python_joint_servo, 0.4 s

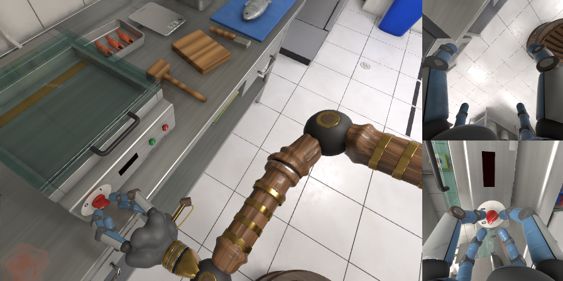R joints 22 67 -106 101 -15 -84 -36, 825 44 963, 98 0 -20, -14 71 -69, 47, tips 0 -33 179, 33 0 179, 0 33 179, -33 0 179. L joints -7 104 86 90 -104 -94 6, 607 632 1160, 0 0 -100, 0 -100 0, 195, tips 0 110 179, 110 0 179, 0 -110 179, -110 0 179. Torso joints 319. Camera 586 64 1555, 21 -47 -86, -85 -53 8
right.servo_j([0.380, 1.172, -1.853, 1.771, -0.269, -1.461, -0.626])
right.gripper.move(0.047)
right.move_thumb(0.000, -0.033, 0.179)
right.move_index(0.033, 0.000, 0.179)
right.move_middle(0.000, 0.033, 0.179)
right.move_ring(-0.033, 0.000, 0.179)
left.servo_j([-0.130, 1.819, 1.503, 1.572, -1.816, -1.635, 0.110])
left.gripper.move(0.195)
left.move_thumb(0.000, 0.110, 0.179)
left.move_index(0.110, 0.000, 0.179)
left.move_middle(0.000, -0.110, 0.179)
left.move_ring(-0.110, 0.000, 0.179)
torso.move(0.319)

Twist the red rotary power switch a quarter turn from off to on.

right.servo_j([0.366, 1.176, -1.838, 1.701, -0.266, -1.398, -0.619])
right.gripper.move(0.030)
right.move_thumb(0.000, -0.025, 0.175)
right.move_index(0.020, 0.000, 0.174)
right.move_middle(0.000, 0.021, 0.174)
right.move_ring(-0.021, 0.000, 0.174)
left.servo_j([-0.130, 1.819, 1.503, 1.574, -1.817, -1.635, 0.109])
